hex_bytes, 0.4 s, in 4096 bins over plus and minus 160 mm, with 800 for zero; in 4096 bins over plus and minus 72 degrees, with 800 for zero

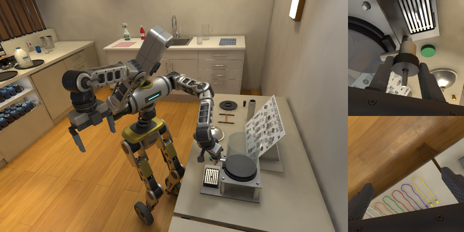R -293 426 539, 0 100 0, 63 0 77, 110. L 146 742 746, 32 90 31, -69 0 72, 41. Base. Camera 941, -4 55 83, 100 8 0

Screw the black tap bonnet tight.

8008008008008008000007F98168059BA7FAB7FA89800800800
